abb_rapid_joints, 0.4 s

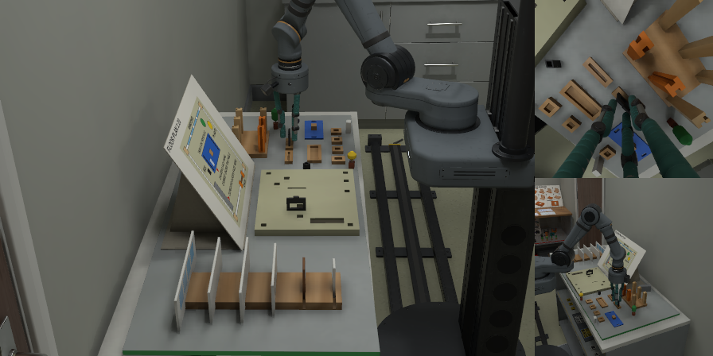R joints 23 9 26 127 -7 30 47, 456 -221 53, 1 0 -100, 100 4 1, 28. Torso joints 701. Base. Camera 334 1670 958, 9 -87 -48, -100 -8 -4
MoveAbsJ [23.4,8.9,26.3,127.0,-7.3,30.4,47.4], vmax, fine, tool0;
g_MoveTo 27.8;
Set_torso [701.4];
Set_base [0.0,0.0,0.0];

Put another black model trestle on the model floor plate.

MoveAbsJ [23.4,8.9,26.3,126.9,-7.3,30.4,47.4], vmax, fine, tool0;
g_MoveTo 0.0;
Set_base [0.0,-0.2,0.0];
